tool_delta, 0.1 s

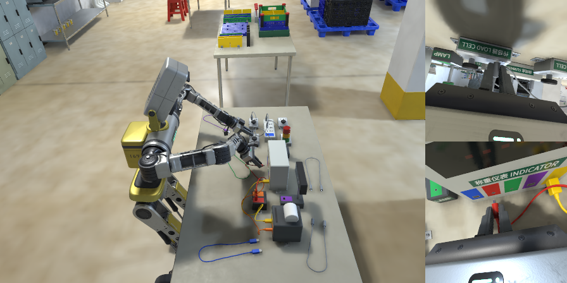R 176 1154 1300, 61 79 -5, -7 0 -100, 12. L 160 1159 1598, 80 59 -6, 8 0 100, 13. Base. Camera 1208, -4 60 80, 100 7 0

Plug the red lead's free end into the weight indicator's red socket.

R499500505501501500488 L500500501500500500487 B500500500
